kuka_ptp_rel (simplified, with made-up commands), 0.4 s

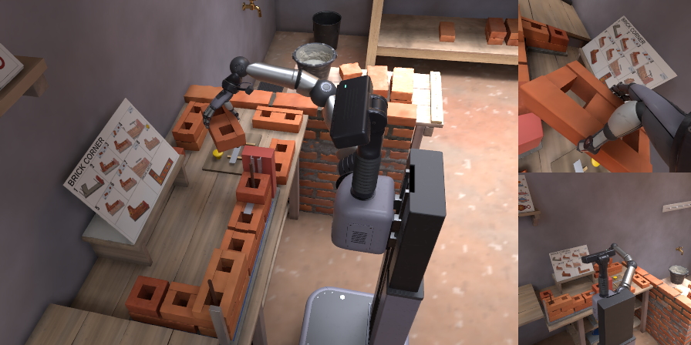R joints 135 54 53 63 -41 -75 -26, 550 -286 334, -12 18 -98, 83 56 0, 81, tips 13 -12 101, 18 98 98, 3 98 100, -11 99 96. Torso joints 679. Base. Camera 80 855 1344, 21 -66 -72, -97 -23 -7

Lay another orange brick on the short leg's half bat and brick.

PTP_REL {A1 0.07, A2 0.06, A3 -0.01, A4 0.10, A5 -0.03, A6 0.01, A7 0.04}
SET_thumb({thumb_x -0.9, thumb_y 0.1, thumb_z 0.0})
SET_index({index_x -0.3, index_y 1.1, index_z 0.1})
SET_base({forward 4.6, left -3.1, turn_left 6.10})
